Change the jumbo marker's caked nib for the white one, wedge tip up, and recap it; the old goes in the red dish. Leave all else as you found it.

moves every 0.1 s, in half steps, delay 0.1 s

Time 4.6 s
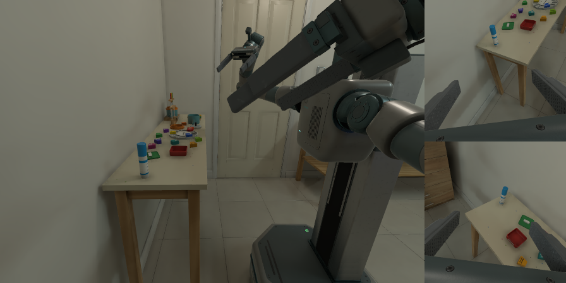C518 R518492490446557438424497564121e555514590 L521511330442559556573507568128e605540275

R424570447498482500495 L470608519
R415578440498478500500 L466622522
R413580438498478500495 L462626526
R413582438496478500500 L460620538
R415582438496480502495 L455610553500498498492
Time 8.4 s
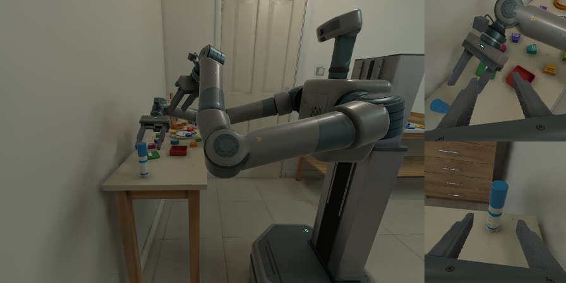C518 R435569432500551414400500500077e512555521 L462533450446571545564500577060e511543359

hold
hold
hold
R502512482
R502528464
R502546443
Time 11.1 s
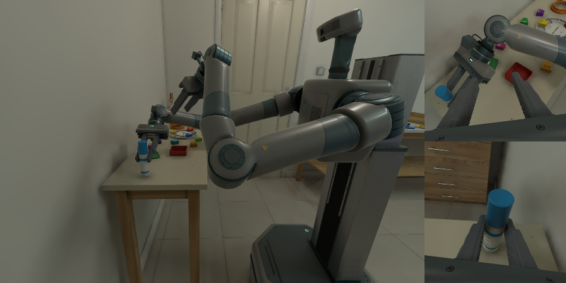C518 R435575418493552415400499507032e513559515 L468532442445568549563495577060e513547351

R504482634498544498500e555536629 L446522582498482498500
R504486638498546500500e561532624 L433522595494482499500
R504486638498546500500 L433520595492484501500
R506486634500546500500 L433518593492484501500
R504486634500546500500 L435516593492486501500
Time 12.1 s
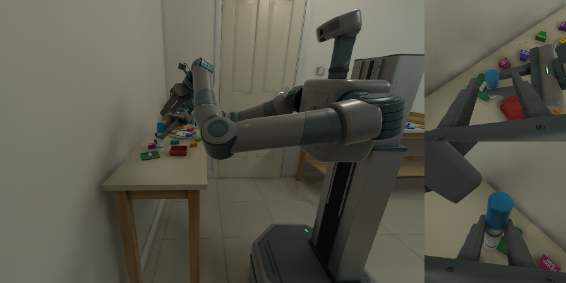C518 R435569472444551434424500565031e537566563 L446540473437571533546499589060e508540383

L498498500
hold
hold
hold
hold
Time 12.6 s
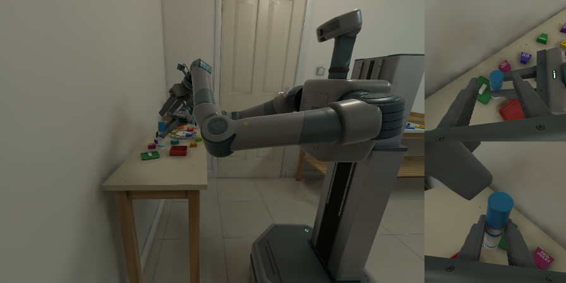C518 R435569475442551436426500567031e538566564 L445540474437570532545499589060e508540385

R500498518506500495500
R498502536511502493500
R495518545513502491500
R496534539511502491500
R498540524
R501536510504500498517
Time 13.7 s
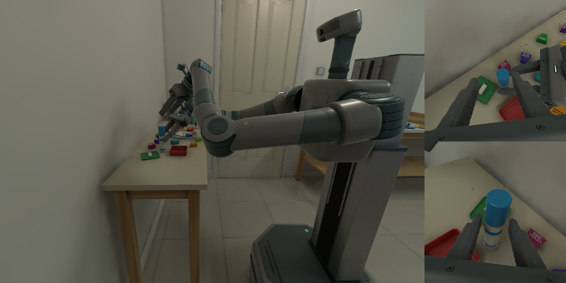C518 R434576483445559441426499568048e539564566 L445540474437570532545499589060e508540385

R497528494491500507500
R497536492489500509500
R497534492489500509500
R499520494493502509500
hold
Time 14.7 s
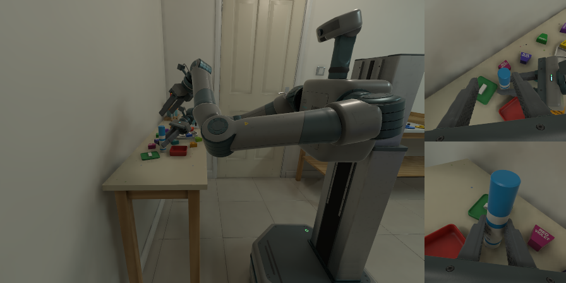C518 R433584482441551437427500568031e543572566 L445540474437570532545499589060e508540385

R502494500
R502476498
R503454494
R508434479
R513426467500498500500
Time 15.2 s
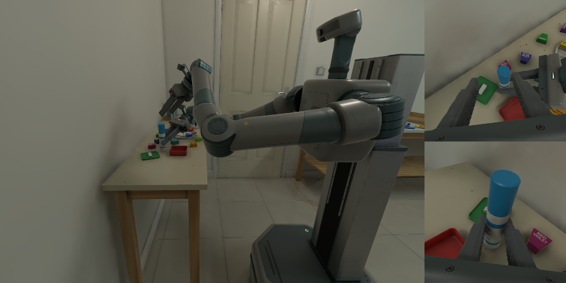C518 R433579482441551437427500568031e543570566 L445541474437570532545499589060e508540385

R514434458
R512450463
R508470475
hold
hold
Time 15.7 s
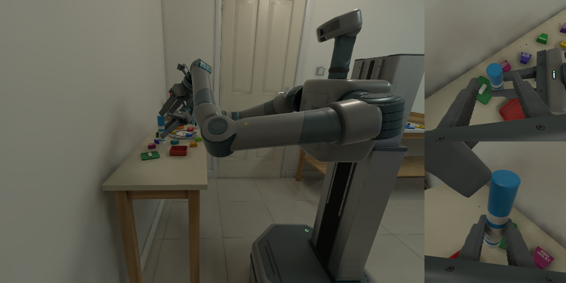C518 R435569475442551437426500568031e538566564 L445541474437570532545499589060e508540385

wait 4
R502496496
hold
hold
hold
L488512503498500500500
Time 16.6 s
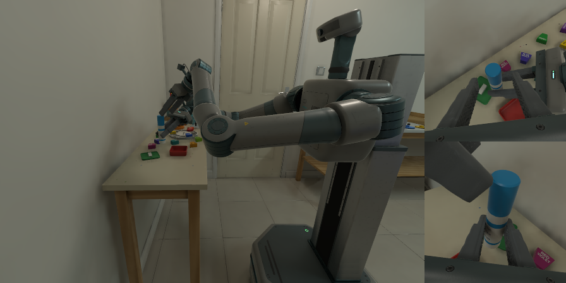C518 R435568474442551436426500567031e538566564 L445540474437570532545499589060e508540385

L475526509
L461540514
L457546516
L463542514
L471532511
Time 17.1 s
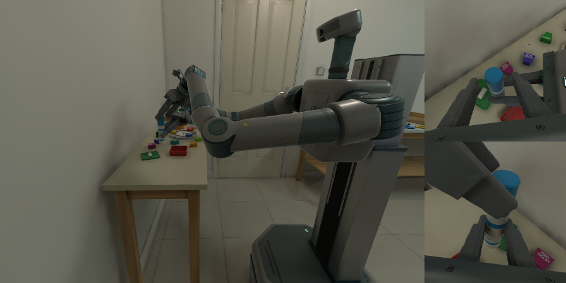C518 R435569475442551437426500568031e538566564 L438548477437571531545500589060e508542387

L483516506
hold
L500500500
L502498500500500500460
L504498500500500500460
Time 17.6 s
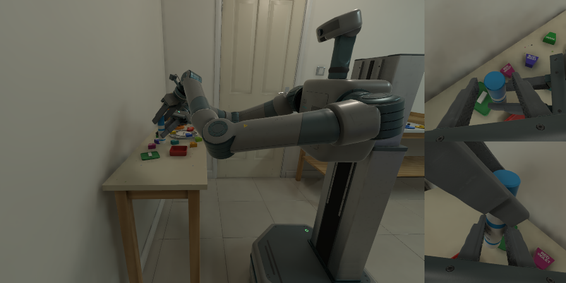C518 R435568474442551436426500567031e538566564 L435551478437571532545500589060e509543389

R502498500 L504498498500500500460
L504498498500500500490
L504494498500500500490
L502480498500500500490
L502462498
L504442498e495468515
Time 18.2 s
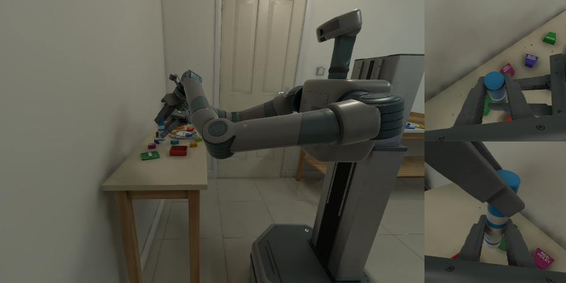C518 R435568474442551436426500567031e538566564 L435551479437571531545500589032e509543389

L506426495e495462515
L513404485
L519418468500502500500
L529462445500504500500
L535522426500506500500
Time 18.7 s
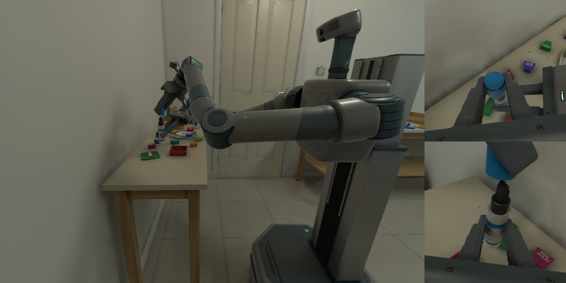C518 R435569475442551436426500567031e538566564 L436537477437571532545500589032e507535390

L532578424500506500500
L525606431500506500500
L518622442
L515626448500504500500
L513626452
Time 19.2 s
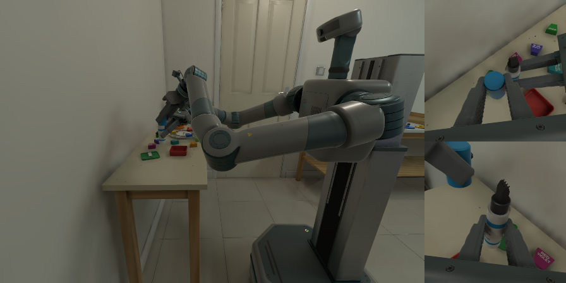C518 R435569475442551436426500567031e538566564 L442550463438570534548501587032e510548373

L510624457
L509618467
L506610477e537574472
L505592485e531560485
L503572494e525546491
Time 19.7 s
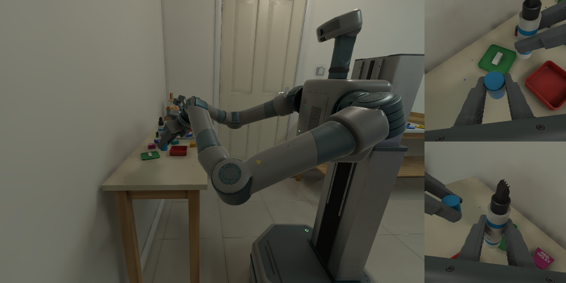C518 R435569475442551436426500567031e538566564 L443576455438570535549500587032e517566362

L502542496e514526497
L502518498e506512499
Le502504502
hold
hold
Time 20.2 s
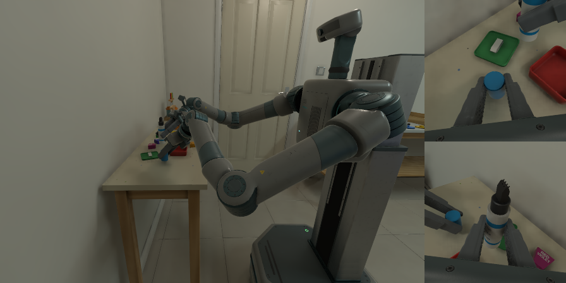C518 R435569475442551436426500567031e538566564 L443586454438570535550501587032e521572361

hold
L502504498500502498500
L502510498
L502514498
L502514498500500498528
L502508498
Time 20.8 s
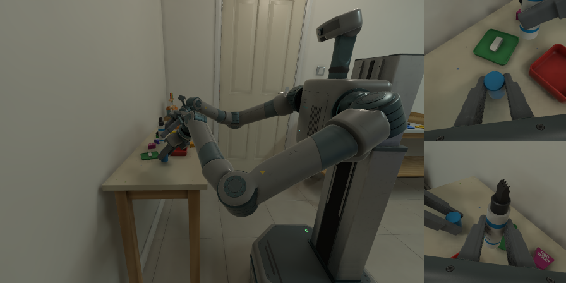C518 R435569475442551436426500567031e538566564 L443588454439571535550500586032e521573361

hold
hold
L504496498
L510478495
L517456490
L523426492500498500500
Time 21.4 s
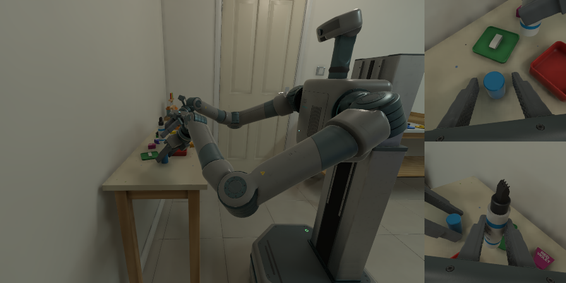C518 R435569475442551436426500567031e538566564 L444589454440572535550500587060e521573360

L526406499500496500495
L520394518502494500500
L512390537502490500494
L501392550502488500500
L496394557500486500494
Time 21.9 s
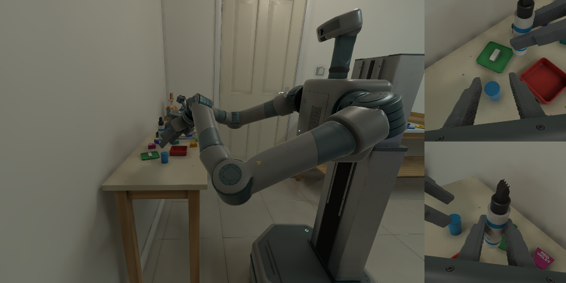C518 R435569475442551437426500567031e538566564 L448570455438571534547499588050e516564364

L492396559500486500500
L488398560500484502495e468398576
L486402560500484502500e473390569
L484408558500484502497e478380561
L485426548500486502500e488406556
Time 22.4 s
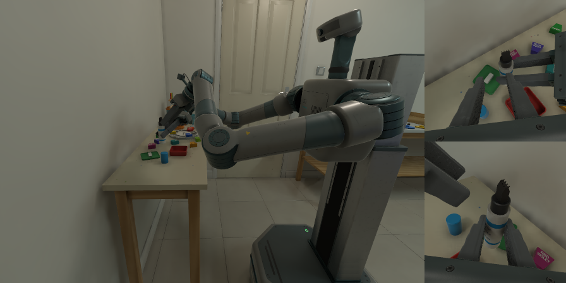C518 R435569475442551436426500567031e538566564 L445548468435571527537499593039e509544380

L487446533500488502500e495434545
L492470519
L497484506
hold
hold
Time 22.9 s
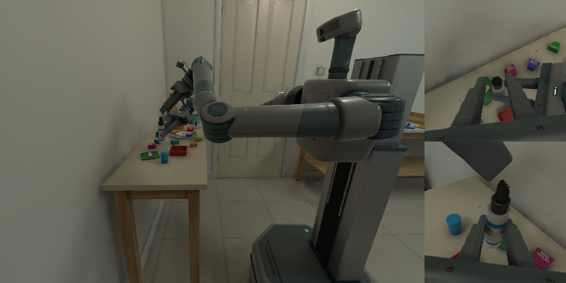C518 R435568475442551436426500567031e538566564 L442538476433571521530500595036e507530389

hold
L494512503
L484526504
L475540507500498500500
L471544509
L475538507
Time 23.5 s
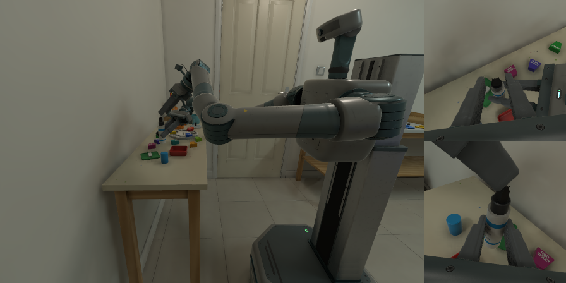C518 R435569475442551436426500567031e538566564 L440542477433571521530500595036e507532390

L481528506500500502500
L490516501
hold
L500500498
L502498498500500500464
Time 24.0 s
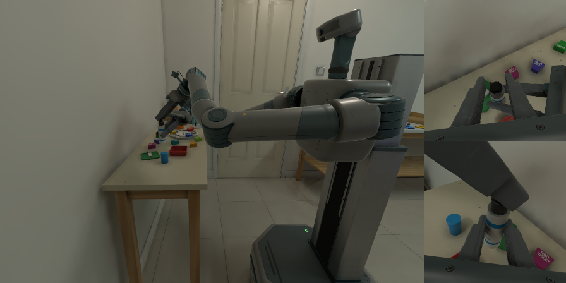C518 R435569475442551436426500567031e538566564 L436548478432570521529500596036e508535391

L502498498
hold
hold
L502494498
L502482498
L504466498
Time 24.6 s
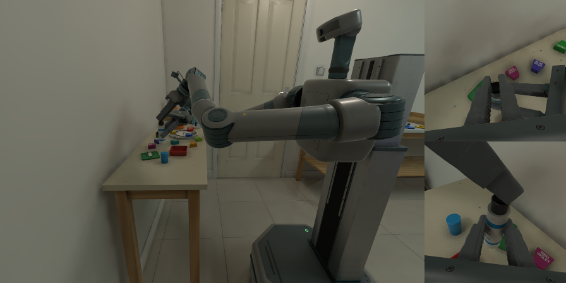C518 R435569475442551436426500567031e538566564 L436548478432571521529500596014e508535391

L515456490500502500500
L530458483500506502500
L557490468500512502500
L582530459500518502500
L596566458498526500500
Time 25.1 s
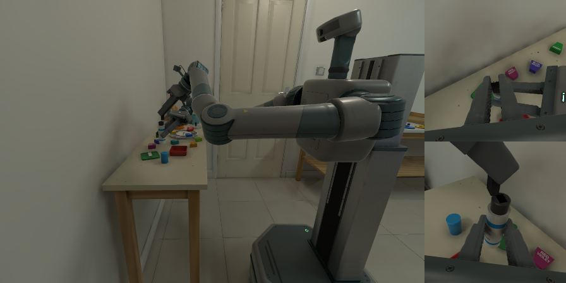C518 R435569475442551436426500567031e538566564 L440541476432570523532500595014e507532388

L597584466498532500500
L582594492498538498500
L558598520500544498500
L526596554500544496500
L497590571502542498500
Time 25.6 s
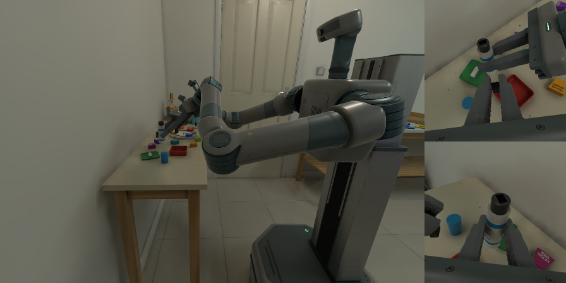C518 R435568475442551436426500567031e538566564 L457558472439570537553502585014e510548371

L488578558502528498500
L491564533502516500500
L499540512
L502518502
hold
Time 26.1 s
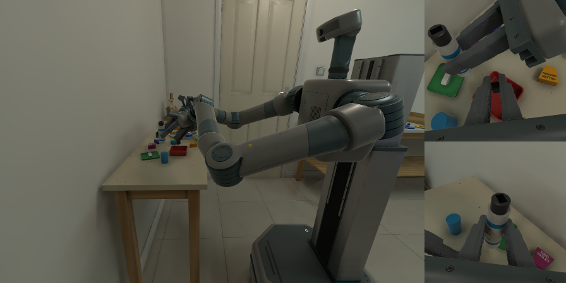C518 R435569475442551436426500567031e538566564 L456575482449570549569500572014e512557372

hold
L500514498
L500530498
L500542498
L500544498
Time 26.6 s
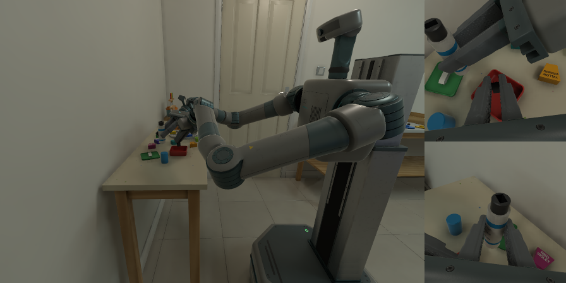C518 R435569475442551436426500567031e538566564 L456578482449570549569500572014e513559372

L500536498
L502530498500500500516
hold
L502506500
hold
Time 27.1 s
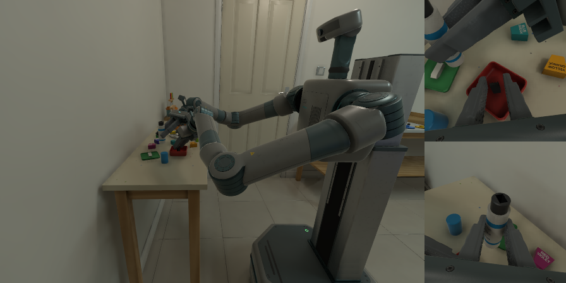C518 R435569475442551436426500567031e538566564 L456585482449570549569500572030e515564372

L502496498
L506476495
L509452489
L518428478502506502500
L526418461506512501500
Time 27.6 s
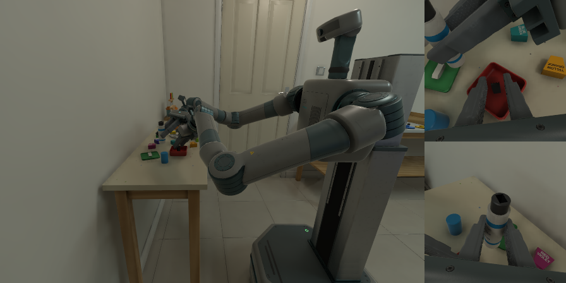C518 R435569475442551436426500567031e538566564 L456583482449570549569500572030e514562371

L534428436510522503500
L534446418513530505500
L515466410513536505500
L487480413511538505500
L449496433506534503500
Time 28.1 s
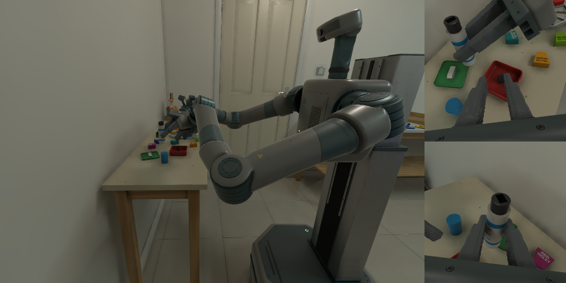C518 R435568474442551436426500567031e538566564 L462570469456566561580498560030e516559354

L417512454502528502500
L395524479498518500500
L389530495494510499500
L390530507490504499500
L397530513490502501500
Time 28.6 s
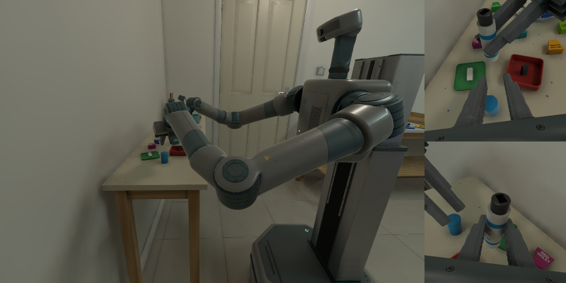C518 R435569475442551437426500568031e538566564 L445572460468565569590497544030e516556350

L417526515492500501500
L439522510492498501500
L466512505
hold
L498500500
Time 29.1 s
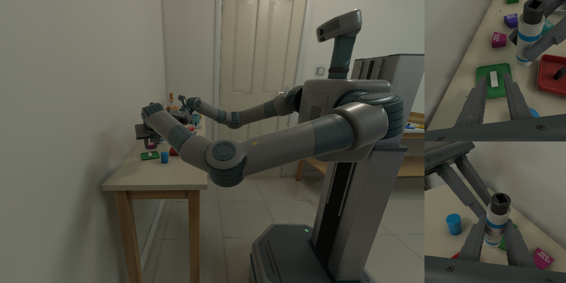C518 R435569475442551436426500567031e538566564 L427578462469569566590499543030e511551363

hold
hold
hold
L497516508
L490534519502502502500
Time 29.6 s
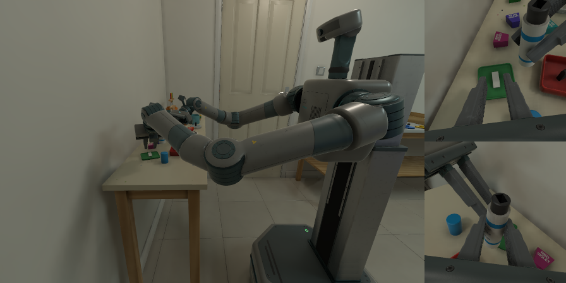C518 R435569475442551436426500567031e538566564 L427578462468569565590500544030e511550364

L489548525
L490548523
L493540515
L497532506
L500520502
